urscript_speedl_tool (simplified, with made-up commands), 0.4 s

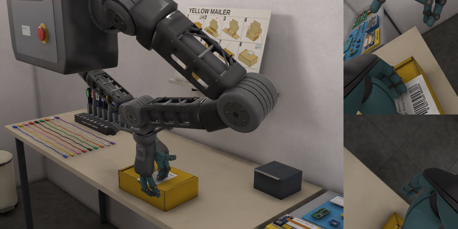R -29 530 1156, 48 67 56, -45 74 -50, 96, tips 15 -12 123, 24 106 124, 7 107 125, -10 40 66. L -65 596 1305, 0 100 0, -77 0 64, 36, tips 15 -21 124, 24 -72 125, 7 -71 125, -10 -40 66. Base. Camera 1440, 0 29 96, 100 1 0

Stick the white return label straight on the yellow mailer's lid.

right: speedl(in_tool([0.000, 0.000, 0.000, 0.00, 0.00, 0.00]), a=5)
right: rq_move(0)
right: set_thumb([0.000, 0.000, 0.000])
right: set_index([0.000, 0.000, 0.000])
right: set_middle([0.000, 0.000, 0.000])
right: set_ring([0.000, 0.000, 0.000])
left: speedl(in_tool([-0.015, 0.002, 0.000, 0.00, 0.00, 0.00]), a=5)
left: rq_move(159)
left: set_thumb([0.000, 0.000, 0.000])
left: set_index([0.000, 0.000, 0.000])
left: set_middle([-0.003, -0.003, 0.000])
left: set_ring([0.000, 0.000, 0.000])
set_base([0.000, 0.000, 0.000])
